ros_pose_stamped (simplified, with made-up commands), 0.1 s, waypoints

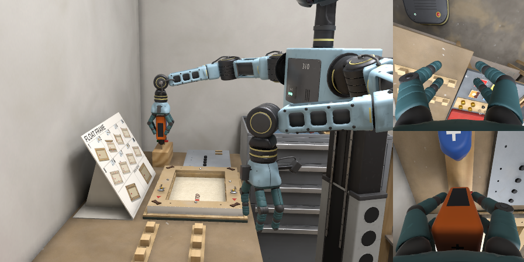R 481 -564 137, 2 -1 -100, -95 33 -2, 40, tips 18 -27 131, 19 30 131, -19 27 131, -19 -23 130. L 391 336 137, 0 0 -100, 0 100 0, 59, tips 18 38 131, 19 -38 131, -19 -38 131, -19 38 131. Base. Camera 716 1031 503, -24 -95 -22, -97 24 1
right_pose: {position: {x: 0.4807, y: -0.5641, z: 0.1369}, orientation: {x: -0.581, y: 0.814, z: -0.010, w: 0.005}}
right_gripper: {position: 0.0399}
right_thumb: {thumb_x: 0.0182, thumb_y: -0.0265, thumb_z: 0.1310}
right_index: {index_x: 0.0186, index_y: 0.0296, index_z: 0.1308}
right_middle: {middle_x: -0.0186, middle_y: 0.0272, middle_z: 0.1309}
right_ring: {ring_x: -0.0186, ring_y: -0.0234, ring_z: 0.1303}
left_pose: {position: {x: 0.3912, y: 0.3355, z: 0.1367}, orientation: {x: 0.000, y: -1.000, z: 0.001, w: 0.002}}
left_gripper: {position: 0.0592}
left_thumb: {thumb_x: 0.0184, thumb_y: 0.0377, thumb_z: 0.1313}
left_index: {index_x: 0.0186, index_y: -0.0378, index_z: 0.1309}
left_middle: {middle_x: -0.0186, middle_y: -0.0379, middle_z: 0.1308}
left_ring: {ring_x: -0.0186, ring_y: 0.0379, ring_z: 0.1308}
base: {forward: 0.0000, left: 0.0000, turn_left: 0.000}

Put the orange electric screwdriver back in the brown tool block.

right_pose: {position: {x: 0.4806, y: -0.5648, z: 0.2083}, orientation: {x: -0.584, y: 0.812, z: -0.013, w: 0.006}}
right_gripper: {position: 0.0649}
right_thumb: {thumb_x: 0.0182, thumb_y: -0.0408, thumb_z: 0.1302}
right_index: {index_x: 0.0186, index_y: 0.0420, index_z: 0.1308}
right_middle: {middle_x: -0.0186, middle_y: 0.0408, middle_z: 0.1308}
right_ring: {ring_x: -0.0186, ring_y: -0.0399, ring_z: 0.1304}
left_pose: {position: {x: 0.3909, y: 0.3361, z: 0.1367}, orientation: {x: -0.006, y: -1.000, z: 0.003, w: 0.000}}
left_gripper: {position: 0.0595}
left_index: {index_x: 0.0186, index_y: -0.0384, index_z: 0.1310}
left_middle: {middle_x: -0.0186, middle_y: -0.0382, middle_z: 0.1308}
left_ring: {ring_x: -0.0186, ring_y: 0.0382, ring_z: 0.1309}
base: {forward: -0.0001, left: 0.0003, turn_left: 0.001}
